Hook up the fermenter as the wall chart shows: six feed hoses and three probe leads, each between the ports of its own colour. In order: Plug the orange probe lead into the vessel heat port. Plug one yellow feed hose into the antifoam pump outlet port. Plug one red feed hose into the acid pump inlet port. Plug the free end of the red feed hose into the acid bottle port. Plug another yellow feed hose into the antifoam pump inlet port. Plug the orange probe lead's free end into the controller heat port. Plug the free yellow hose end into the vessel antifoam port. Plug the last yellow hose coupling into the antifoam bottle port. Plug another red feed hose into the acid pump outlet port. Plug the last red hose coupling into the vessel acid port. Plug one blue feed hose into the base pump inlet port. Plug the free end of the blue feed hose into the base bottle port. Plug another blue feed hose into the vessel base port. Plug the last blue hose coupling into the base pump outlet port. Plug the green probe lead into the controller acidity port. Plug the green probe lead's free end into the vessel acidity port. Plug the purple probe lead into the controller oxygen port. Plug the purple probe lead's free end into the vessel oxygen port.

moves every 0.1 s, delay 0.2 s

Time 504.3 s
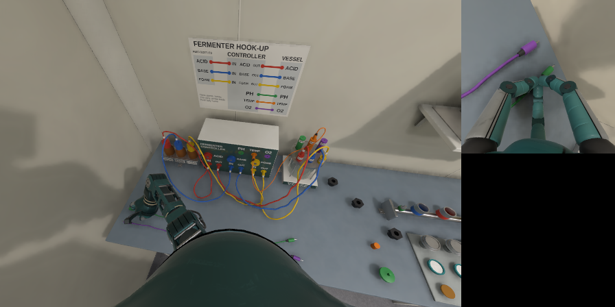C552 R393698323433573511478466591001t500492653i508504653m492505654e467631283

Rt500506498i493496496m508496496
R500503500t500508497i491495494m511494495
R500497500t500509496i490494493m512493494
R500488500t500508496i490495494m510494494
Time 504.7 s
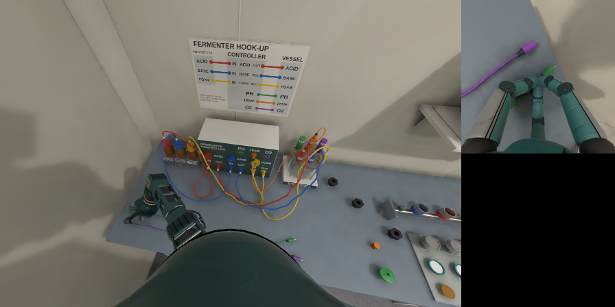C552 R393698323433573511478466591000t500492653i506504654m492505654e467631283

R500474500
R501467500i490494493m511493493
R501478499t500509495i488493492m513493492
R501492500t500510495i487493492m514492492
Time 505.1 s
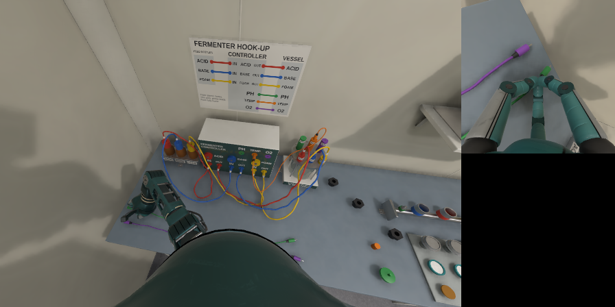C552 R393690322434574511478466591000t500492653i506503654m493504654e469633281

Rt500511494i486492491m515492491
R499500501t500512494m516491490
hold
hold
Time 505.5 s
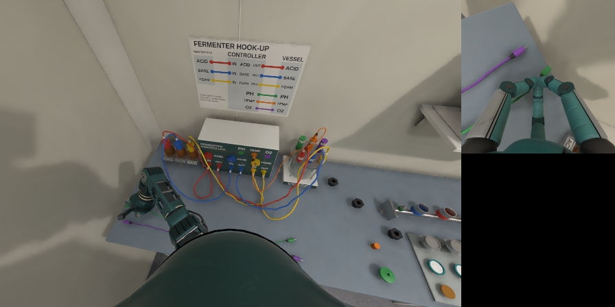C552 R393686323434574511478466592000t500493653i506503653m493504654e469633281

hold
R500499499
hold
R500500500
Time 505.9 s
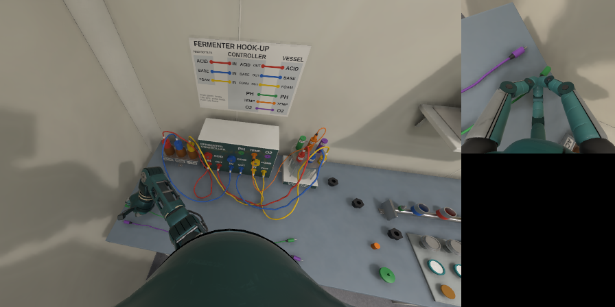C552 R393686323434574511478466591000t500493653i506503653m493504654e469633281

hold
hold
R507488504500504501500
R515476508500509502500
R524469510500512503500
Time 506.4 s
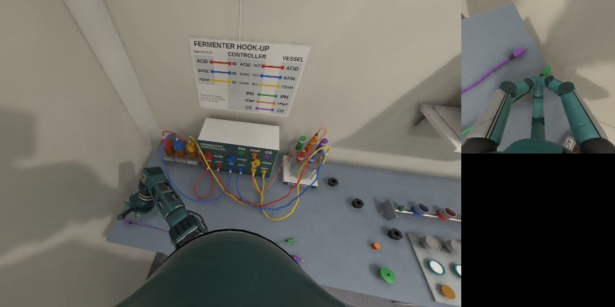C552 R393686322434574511478466592000t500493653i506503653m493504654e469633281

R531466511500514503500t500514492i483490488m518490488
R538469513500516503500t500516491i480489486m521488486
R542473514500517503500t500518489i478487483m523487483
R545478514500517503500t500520488i476486481m525485481
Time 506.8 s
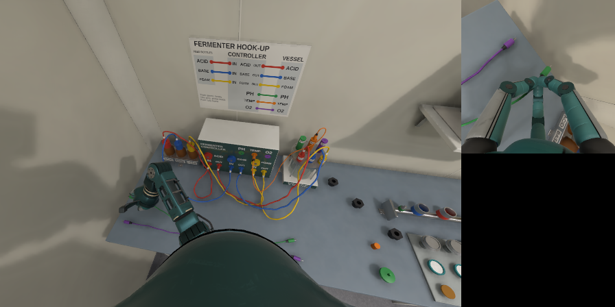C552 R401675326434572521492466594000t500493653i506503653m493504654e477638277

R547483514501517502500t500522486i474485478m527484478
R548488514501518503500t500522486i473484478m528484477
R549492513501519503500
R549495512501519503500
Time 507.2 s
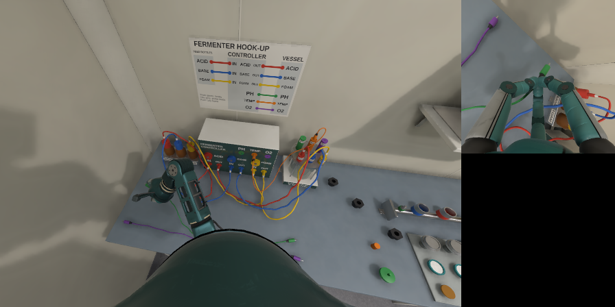C552 R423663334439569540521465592000t500494653i505503653m494503653e487642271

R549496512501518503500
R548497511501518502500
R548497511501519502500t500520488i475486481m525485480
R548497511501519502500t500522486i473484478m528484477
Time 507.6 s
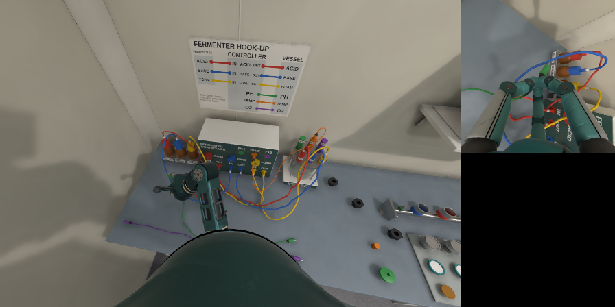C552 R445660340449565556547466582000t500494653i505503653m494503653e495645264

R547496510501519502500
R547495510501519502500
R548494511501519503500
R547492511502519503500
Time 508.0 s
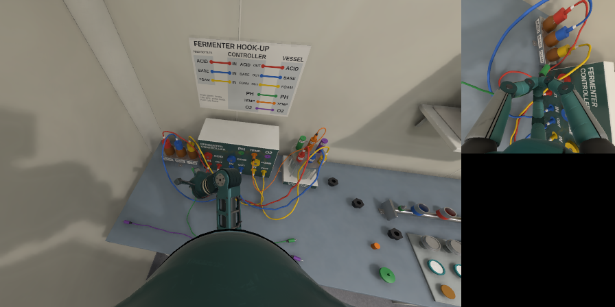C552 R467658345465563569569468565000t500494653i505503653m494503653e499647257

R548492511501519502500t500520488i476486481m525486481
R547493511501518502500t500521487i474485479m526485479
R546493511501518502500t500522486i473484478m528484477
R539495508501516502500
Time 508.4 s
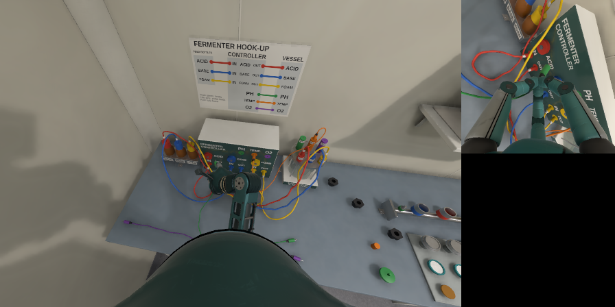C552 R489655349483561577586470542000t500494653i505503653m494503653e502647256

R530496506501512501500t500520488i476486481m525486481
R517498503501507500500t500518489i478487483m523487483
Rt500511494i485492491m515491490
Ri486492491m514492491
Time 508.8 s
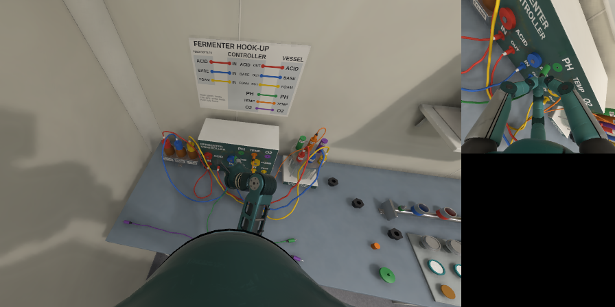C552 R506653353499560580594473521000t500494653i505503653m494503653e504647257

hold
hold
R502498500t500512493i484491489m516491489
R504497501t500513493i483490488m517490488
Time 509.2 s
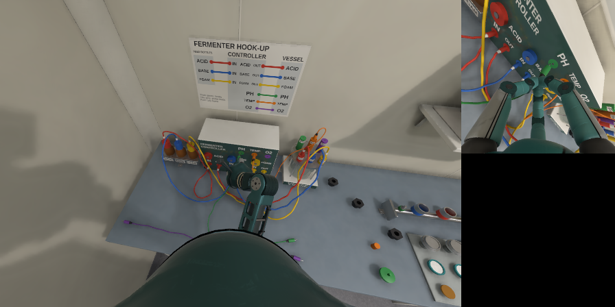C552 R508653354501559581594472518000t500493653i506503653m494504653e504647256

R504500504
R503504506
R502504506
R502503505
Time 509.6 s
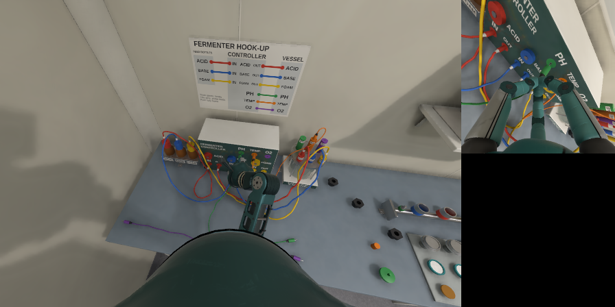C552 R509652354501559581594472519000t500493653i505503653m494503653e504646258

R502503504
R502503504
R502503503
R501502503
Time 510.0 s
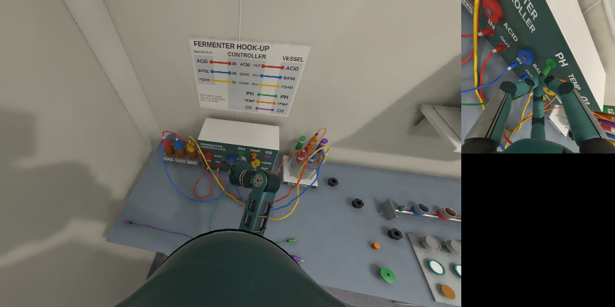C552 R510654356501559581594472519000t500493653i505503653m494503653e505646259

R498499504
R495497504t500515492i481489487m519489487
R497497504t500517490i478487484m522487484
Rt500520488i475486481m525486481
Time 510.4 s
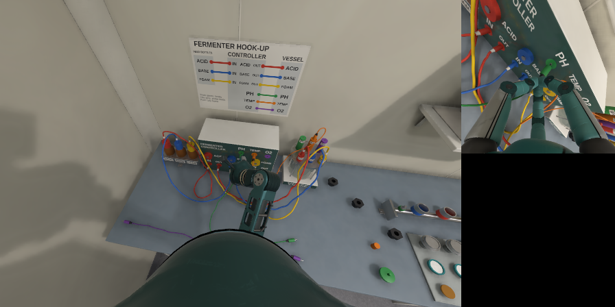C552 R510655358501559581594473519000t500493653i505503653m494503653e505646260

Rt500522486i473484477m528484477
Rt500524484i470483474m530483474
Rt500526482i468481471m533481471
R500500504
R501500507
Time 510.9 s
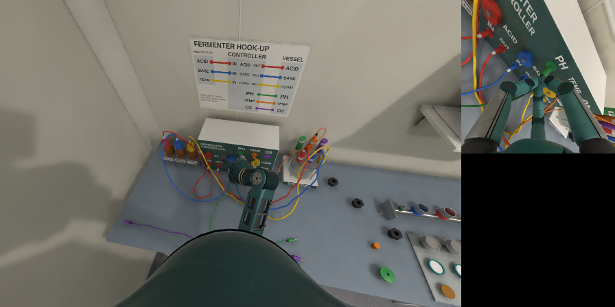C552 R509654358501559581594473519000t500494652i505503653m494503653e505646260

R502499509
R502499509
R502500510
R502500512
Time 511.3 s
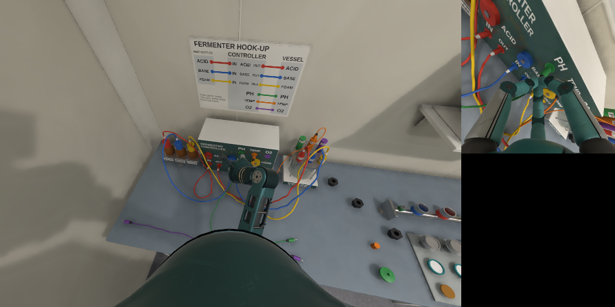C552 R509654360501559581594473519000t500494652i505503653m494503653e506646262

R503500514
R503500515
R502499515
R503499517
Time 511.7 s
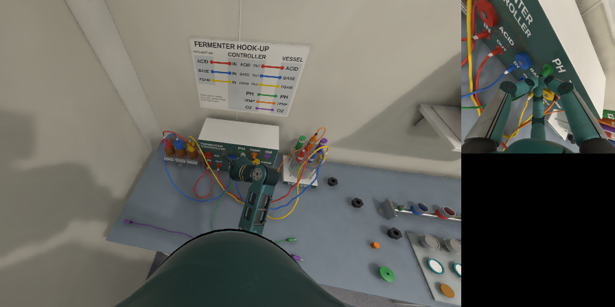C552 R510654362501559580594473519000t500494652i505503652m494503653e506645265

R503498520
R503498523
R504498523
R505498523
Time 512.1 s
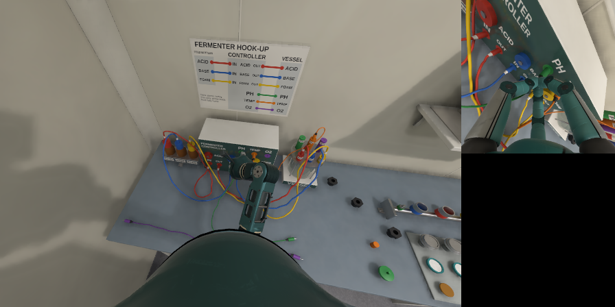C552 R510654364501561579594473519000t500493652i504502652m494503653e507645268

hold
R504498522i470483474m533481470
hold
hold
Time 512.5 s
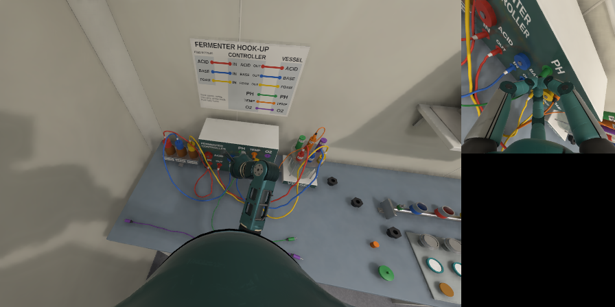C552 R511654365501561579594473520000t500493653i503502650m494504653e508644269

Rt500526483i473484477m531482472
Ri471483475m532481472
Rt500526482i470483473m533481470
Rt500527481i469482472m534480469
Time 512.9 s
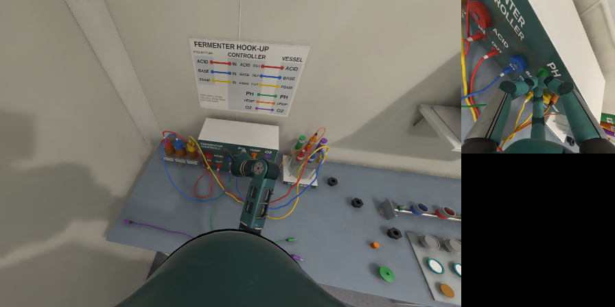C552 R511653365501561580594473519000t500493653i504502652m493504654e507644269

R501500511
R501500510t500527482
R500500511
R499499513
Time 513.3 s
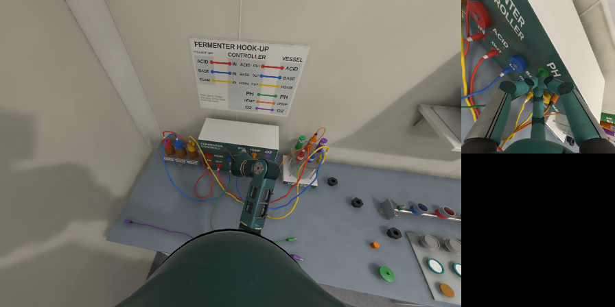C552 R511653366501560580594473519000t500493652i504502652m493504654e508644269

R501498514
R502498514
R503500514
R503501514
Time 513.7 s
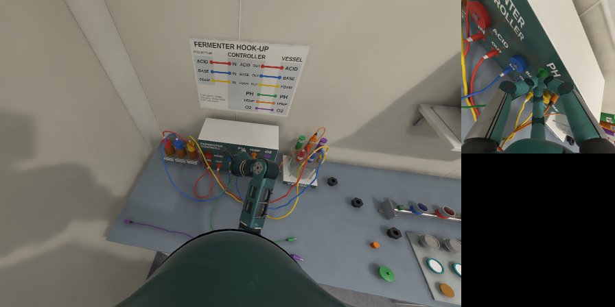C552 R511653366501561579594473519000t500493653i504502652m493504654e507644270

R502502514
R501502515
hold
R501500515
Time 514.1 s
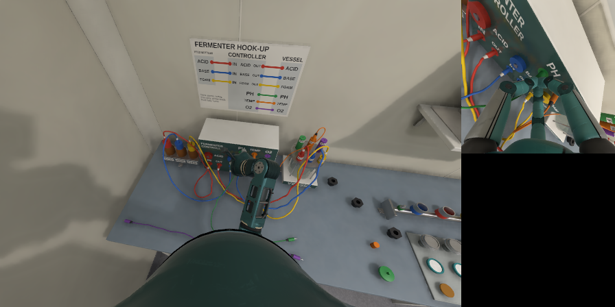C552 R511653366501561580594473519000t500493653i504502652m493504654e508644270

hold
hold
R501500512
R501500510
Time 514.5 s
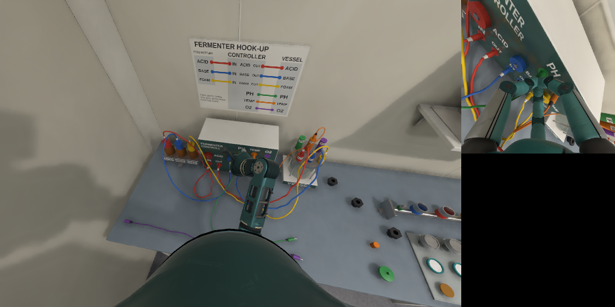C552 R511653366501561579594473519000t500493653i504502652m493504654e508644270

R500500512
R500499513
R501498514
R502498515
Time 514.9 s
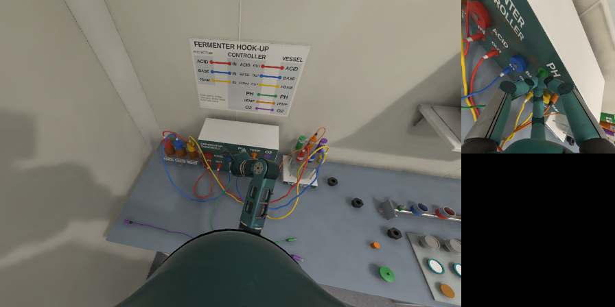C552 R511653366501561579594473519000t500493653i504502652m493504654e507644269

R503499515
R504500515
R503501515
R501502516
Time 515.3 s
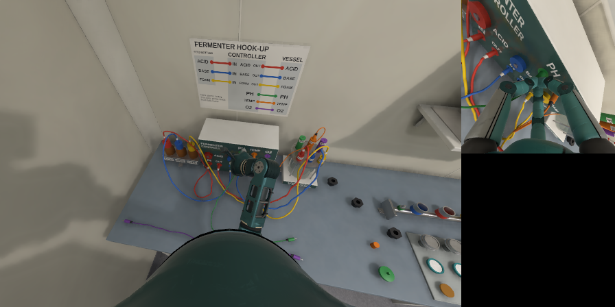C552 R511653366501561579594473519000t500493653i504502652m493504654e508644270

R501501516
R502500516
hold
hold
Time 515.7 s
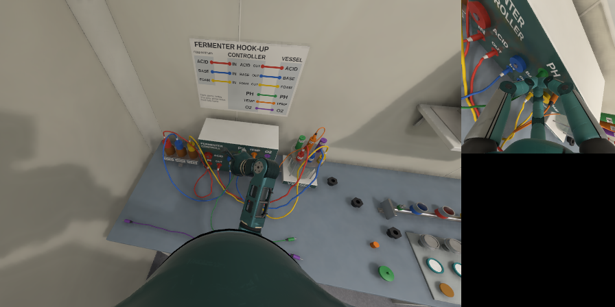C552 R511653367501561579594473519000t500493653i504502652m493504654e508644271

R501500512t500526483i471483474m533481471
R501500508t500525484i472484476m532482473
R500500504i473484477m531482474
R500500500t500524485
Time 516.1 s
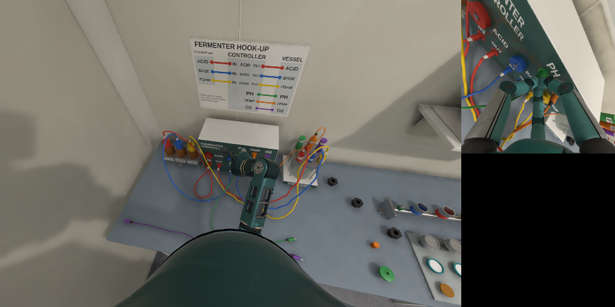C552 R511653366501561580594473519000t500493653i504502652m493504654e508644269

R500500500i473485478m530483475
Rt500523485
hold
Rt500518490i480488486m523487483
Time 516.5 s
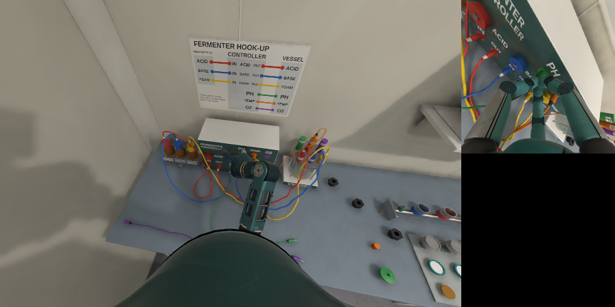C552 R511652364501560580594473519000t500493653i504502652m493504654e507644266

Rt500514492i484491489m519489486
R499500499t500508495i490494493m512493491
R499500498t500496498i503502498m500500496
R499500498t500488500i512507500m490505499
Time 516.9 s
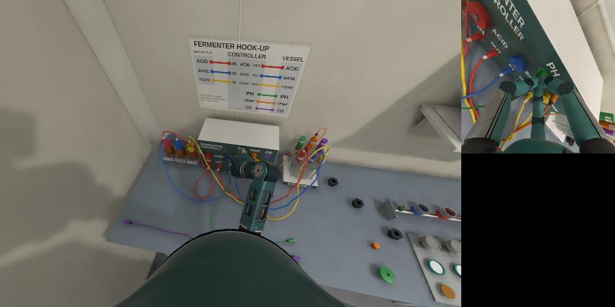C552 R511652364501559581594472518000t500493653i505503652m493504654e507644266

R499500497t500498501i503502501m499501500
R499498495t500496501i505503502m495503501
R500496494t500494500i507504501m493504500
R501491494t500487500i512507500m488507500
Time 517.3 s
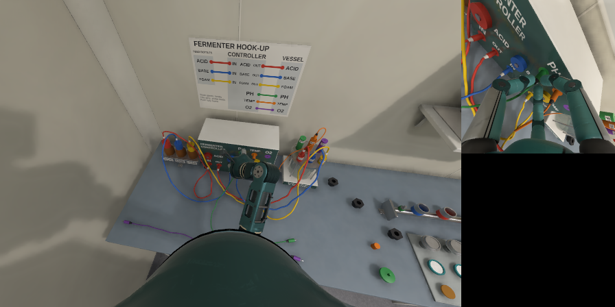C552 R510652363501559581594472519011t500485652i512507652m488507652e507645265

R502486493
R502484492t500494500
R501486492
R500492495
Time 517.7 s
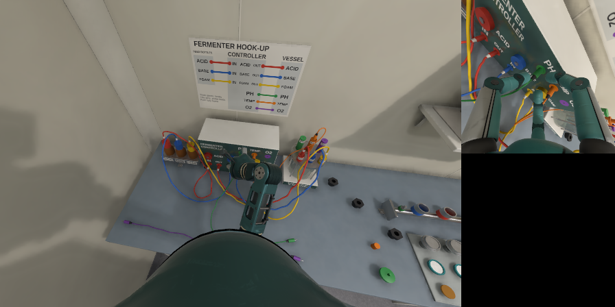C552 R511647360501559581594472519034t500475653i522513653m478513653e507645264

hold
R500500500
hold
B499500500
B490500500
B476500500
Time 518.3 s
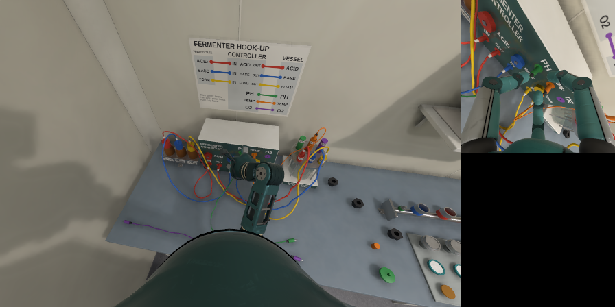C552 R511645358501559581594472519037t500474653i523513653m477513653e507645265

B464500500
B461500500
B468500500
B484500500
